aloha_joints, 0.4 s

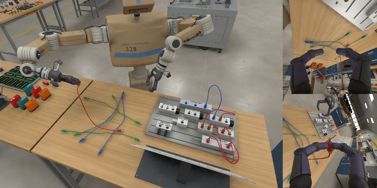R joints 119 62 -113 61 -68 77 66, 446 -365 331, 18 92 -36, 63 18 76, 7, tips 0 -12 129, 0 11 130. L joints 115 14 -110 101 -42 18 9, 386 -7 176, 2 -47 -88, 100 5 0, 30, tips 0 24 130, 0 -23 131. Torso joints 474. Base. Camera 1174 -156 871, -73 10 -68, 17 98 -4
[2.008, 0.241, -1.924, 1.765, -0.734, 0.306, 0.154, 0.24, 0.000, 0.024, 0.130, 0.000, -0.023, 0.131, 2.074, 1.085, -1.972, 1.063, -1.194, 1.345, 1.154, 0.05, 0.000, -0.012, 0.129, 0.000, 0.011, 0.130, 0.474, 0.000, 0.000, 0.000]

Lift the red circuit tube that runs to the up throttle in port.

[2.011, 0.242, -1.922, 1.770, -0.735, 0.304, 0.158, 0.24, 0.000, 0.024, 0.130, 0.000, -0.024, 0.131, 2.050, 0.958, -1.862, 0.974, -1.209, 1.528, 1.446, 0.00, 0.000, 0.001, 0.120, 0.000, -0.011, 0.114, 0.473, 0.000, 0.000, 0.000]
